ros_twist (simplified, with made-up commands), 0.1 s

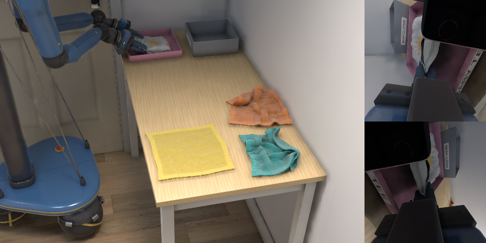R 543 52 43, 86 -3 -51, 51 -7 86, 8. L 559 161 43, 83 -20 -51, -51 7 -86, 9. Base. Camera 36 -1878 1093, 27 75 -60, 94 -34 0

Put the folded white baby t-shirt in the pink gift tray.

right_twist: {linear: {x: 0.000, y: 0.000, z: 0.000}, angular: {x: 0.00, y: 0.00, z: 0.00}}
right_gripper: {position: 0.026}
left_twist: {linear: {x: 0.000, y: 0.000, z: 0.000}, angular: {x: 0.00, y: 0.00, z: 0.00}}
left_gripper: {position: 0.026}
cmd_vel: {linear: {x: 0.000, y: 0.000}, angular: {z: 0.00}}
